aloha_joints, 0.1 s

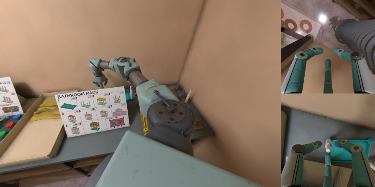R joints 84 50 -97 49 -118 77 -36, 623 -560 147, 22 -19 -96, -94 -30 -16, 41, tips 0 -28 147, 25 14 146, -25 14 147. L joints 111 73 -81 136 -113 133 -72, 299 325 361, 0 0 -100, 0 -100 0, 34, tips 0 25 146, 21 -12 147, -21 -12 147. Torso joints 487. Base. Head -67 43. Camera 59 -77 679, 29 -68 -68, -92 -39 0
[1.931, 1.277, -1.416, 2.372, -1.980, 2.314, -1.258, 0.24, 0.000, 0.025, 0.146, 0.021, -0.012, 0.147, -0.021, -0.012, 0.147, 1.458, 0.874, -1.693, 0.849, -2.065, 1.344, -0.632, 0.29, 0.000, -0.028, 0.147, 0.025, 0.014, 0.146, -0.025, 0.014, 0.147, 0.487, 0.000, 0.000, 0.000, -1.166, 0.745]

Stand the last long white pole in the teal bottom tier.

[1.931, 1.277, -1.416, 2.373, -1.979, 2.314, -1.257, 0.24, 0.000, 0.025, 0.147, 0.022, -0.012, 0.147, -0.022, -0.012, 0.147, 1.543, 0.916, -1.720, 0.923, -2.091, 1.427, -0.648, 0.29, 0.000, -0.029, 0.147, 0.026, 0.014, 0.146, -0.025, 0.015, 0.147, 0.487, 0.000, 0.000, 0.000, -1.165, 0.745]
